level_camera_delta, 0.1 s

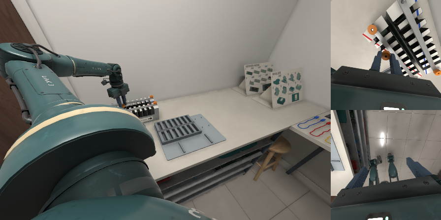R 370 225 29, 0 100 0, 59 0 -81, 110. L -262 371 568, 0 100 0, 50 0 87, 23. Base. Head 54 36. Camera 539, 0 59 81, 100 0 0

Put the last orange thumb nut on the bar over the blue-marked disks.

R500500500 L474500519500455501477 B500500500 E499500
